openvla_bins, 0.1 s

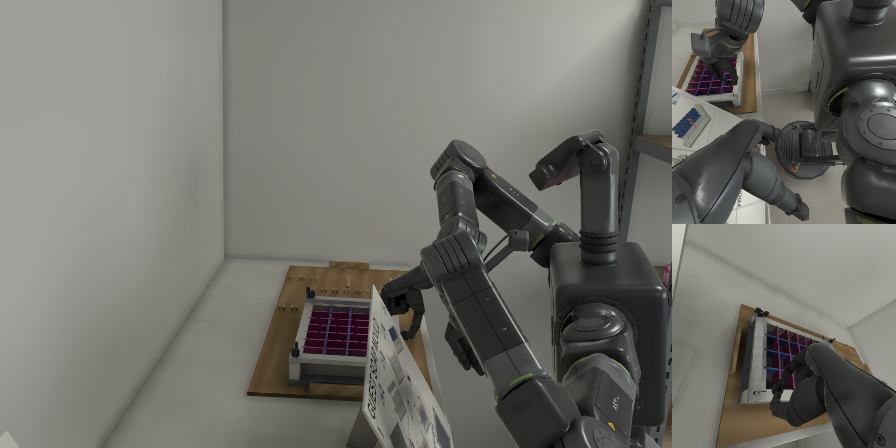R 123 205 1331, -3 97 26, -87 -16 47, 20, tips 14 23 124, 15 71 125, 6 45 63, -10 43 56, -22 41 51. L 258 215 1026, 52 86 2, 11 -4 -99, 96, tips 15 12 123, 21 -106 124, 4 -106 125, -13 -107 122, -28 -104 102. Base. Camera 659, 4 -97 -25

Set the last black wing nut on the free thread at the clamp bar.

127 132 126 128 128 128 12 128 128 128 128 128 128 128 128 128 128 128 128 128 128 128 128 128 128 128 128 128 255 128 128 128 128 128 128 128 128 128 128 128 128 128 128 128 128 128 128
